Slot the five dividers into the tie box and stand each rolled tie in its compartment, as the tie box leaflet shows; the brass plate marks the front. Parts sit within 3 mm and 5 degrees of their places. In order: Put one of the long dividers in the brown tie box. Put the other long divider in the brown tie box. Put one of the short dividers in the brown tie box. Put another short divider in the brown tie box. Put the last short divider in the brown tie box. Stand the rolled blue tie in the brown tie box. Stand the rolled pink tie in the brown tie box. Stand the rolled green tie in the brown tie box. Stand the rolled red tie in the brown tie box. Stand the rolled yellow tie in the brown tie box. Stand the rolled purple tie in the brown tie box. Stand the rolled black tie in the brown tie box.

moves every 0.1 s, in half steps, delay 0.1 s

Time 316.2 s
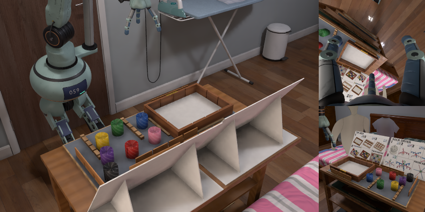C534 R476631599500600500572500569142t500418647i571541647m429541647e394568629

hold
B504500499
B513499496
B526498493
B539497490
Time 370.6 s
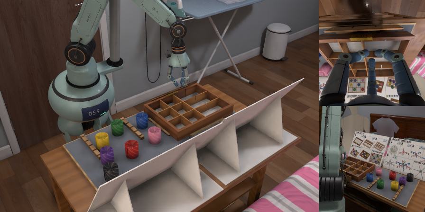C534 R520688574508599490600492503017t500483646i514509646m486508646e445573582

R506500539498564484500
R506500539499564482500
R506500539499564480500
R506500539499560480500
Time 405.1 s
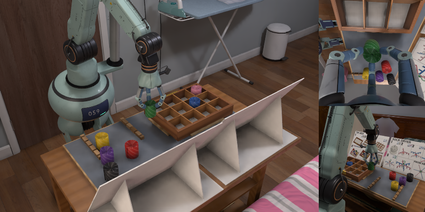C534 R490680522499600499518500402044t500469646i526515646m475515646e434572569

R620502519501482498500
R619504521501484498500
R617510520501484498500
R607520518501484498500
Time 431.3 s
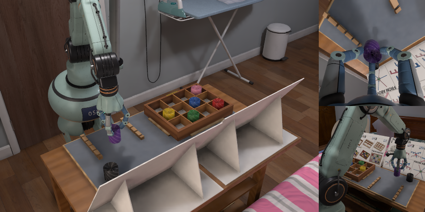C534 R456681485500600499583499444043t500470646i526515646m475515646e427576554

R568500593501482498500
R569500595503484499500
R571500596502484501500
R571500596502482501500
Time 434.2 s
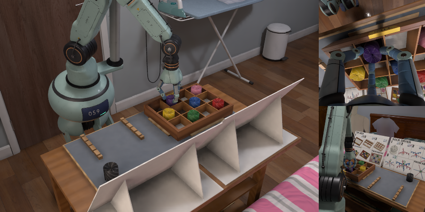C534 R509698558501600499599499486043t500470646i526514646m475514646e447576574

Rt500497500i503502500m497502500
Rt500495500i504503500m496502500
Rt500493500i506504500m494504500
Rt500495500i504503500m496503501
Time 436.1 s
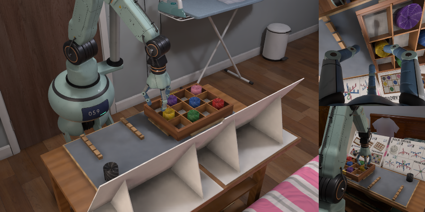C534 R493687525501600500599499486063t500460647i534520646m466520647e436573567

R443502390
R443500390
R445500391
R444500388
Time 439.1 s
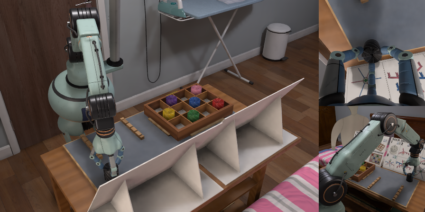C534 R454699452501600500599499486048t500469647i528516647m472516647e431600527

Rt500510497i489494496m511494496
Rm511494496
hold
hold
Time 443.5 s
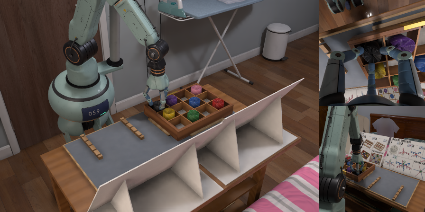C534 R495698547500600500599499487045t500469646i526515646m474514646e439573572

Rt500495500i504502500m496502500
Rt500493500i506503500m494503500
Rt500495500i504502500m496503500
Rt500498500
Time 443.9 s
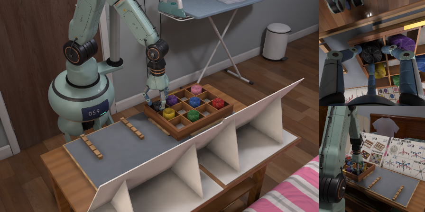C534 R495698547501600500599499487058t500462647i532518646m468518646e439573572

hold
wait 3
R500496500
R500478500
R502456501
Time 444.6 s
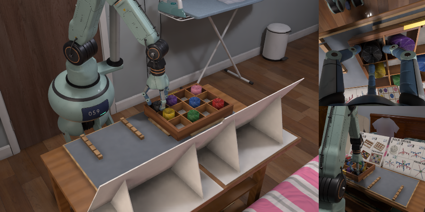C534 R495697547500600500599500487059t500462647i532518646m467519646e439573572

R509434504500498500500
R518424509499494502500t500494500i506504500m495503500
R536432517499486502500t500482500i516510500m484509500
R555450525500482500500t500471500i525515500m475515500
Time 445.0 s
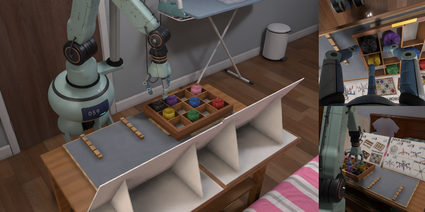C534 R499681549500600499600500492073t500455647i538522646m462522646e433569576

R563460526500480500500t500466500i531518500m469518500
R564462528500478500500i525514500m476514500
R564462528500478500500t500488500i514508499m486508499
R558464526501480498500t500493499
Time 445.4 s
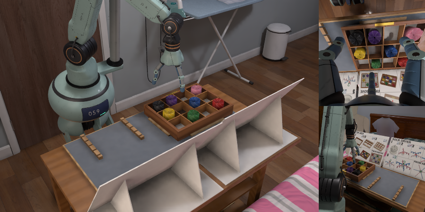C534 R511673555500600499600500506142t500422647i569540647m431539647e436570577

R545474521501484498500
R533482516501488498500t500498500
R517490507
R506496502
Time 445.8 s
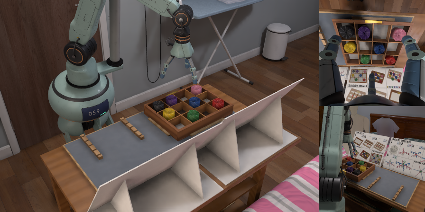C534 R520668559501600499599499517142t500417647i571541646m429541647e441572578

hold
hold
hold
hold
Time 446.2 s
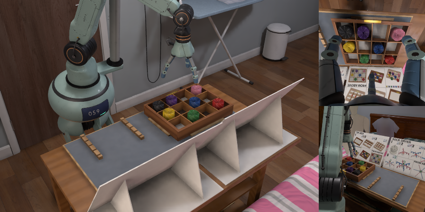C534 R520668559501600499599499517142t500418647i571541646m429541647e441572578

hold
hold
hold
hold
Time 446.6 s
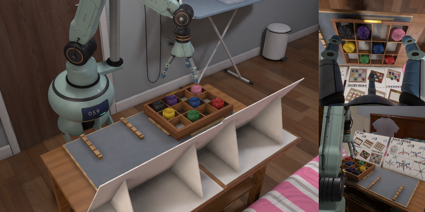C534 R520668559501600499599499517142t500418647i571541646m429541647e441572578

done
